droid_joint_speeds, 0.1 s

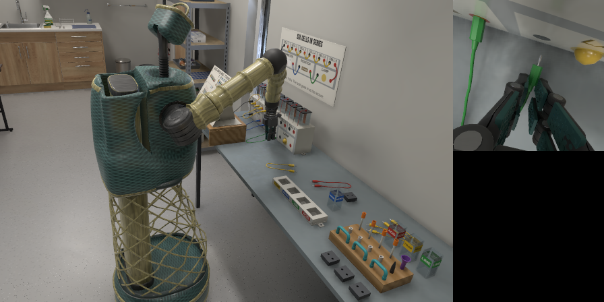R joints 119 -9 39 87 -49 -43 66, 745 182 53, 8 0 -100, -1 -100 0, 12. Torso joints 628. Base. Camera -294 -1486 957, 36 81 -46, 92 -38 5

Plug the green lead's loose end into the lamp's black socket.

[-0.09, 0.04, 0.07, -0.12, -0.07, -0.10, -0.02, 1.00, -0.001, 0.000, 0.000, 0.00]
